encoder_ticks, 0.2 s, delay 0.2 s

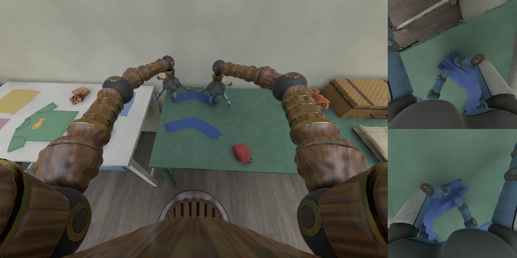R joints 21 83 -105 58 92 -73 -109, 854 -151 819, 1 0 -100, -84 54 -1, 19, tips 0 -19 179, 146 0 158, 0 19 179, -146 0 157. L joints 14 79 -98 39 89 -76 -134, 902 165 819, 0 -1 -100, 94 35 0, 21, tips 0 20 178, 146 0 157, 0 -21 178, -146 0 157. Torso joints 312. Base. Head 0 56. Camera 109 0 1544, 55 0 -83, 1 -100 0
2282,2991,848,2704,3090,1220,802,19,0,-19,179,146,0,158,0,19,179,-146,0,157,2202,2949,936,2487,3064,1180,526,21,0,20,178,146,0,157,0,-21,178,-146,0,157,312,0,0,2048,2051,2686

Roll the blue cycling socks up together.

2280,2988,848,2700,3091,1220,799,7,0,-13,179,146,0,158,0,13,179,-146,0,157,2201,2947,936,2483,3064,1181,524,10,0,13,179,146,0,157,0,-15,179,-146,0,157,312,0,0,2048,2052,2686
